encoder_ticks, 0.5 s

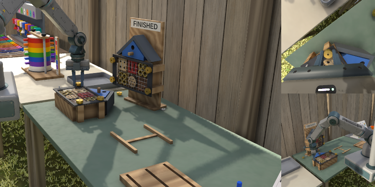R joints -61 57 -27 89 34 42 -51, 477 385 95, 0 -1 -100, 94 -34 1, 27. Torso joints 611. Base. Camera 119 -1332 597, 36 88 -30, 93 -37 3
1356,2700,1742,3066,2433,2526,1462,27,611,0,0,2048

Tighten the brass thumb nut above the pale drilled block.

1300,2729,1651,3065,2543,2563,1827,17,611,0,0,2048
